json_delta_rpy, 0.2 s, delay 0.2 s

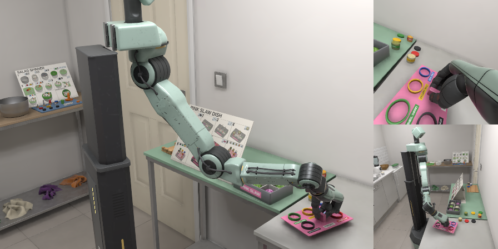R 552 -421 52, 3 21 -98, 100 5 4, 8, tips 19 42 148, 31 69 150, 8 69 149, -13 48 74. Base. Camera -447 -1449 891, 39 86 -33, 90 -43 -4

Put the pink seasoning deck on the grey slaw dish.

{"arm": {"position": {"x": -2.5, "y": 22.5, "z": 23.5}, "rotation": {"roll": 0.0, "pitch": 0.0, "yaw": -5.7}, "grip": 0.00, "ring": {"ring_x": 0.0, "ring_y": 0.6, "ring_z": -1.4}}}
